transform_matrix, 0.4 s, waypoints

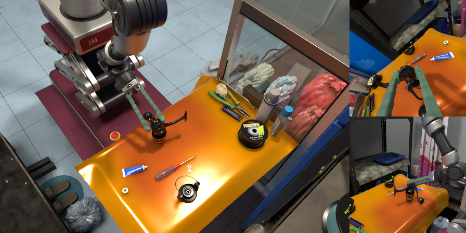R 468 -29 122, 85 3 -53, -23 -88 -41, 41. Camera 898 -342 909, -42 40 -82, 64 77 4
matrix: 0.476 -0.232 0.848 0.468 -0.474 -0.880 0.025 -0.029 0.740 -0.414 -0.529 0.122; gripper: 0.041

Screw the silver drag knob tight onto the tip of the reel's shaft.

matrix: 0.550 -0.085 0.831 0.469 -0.390 -0.906 0.166 -0.030 0.738 -0.415 -0.531 0.115; gripper: 0.032
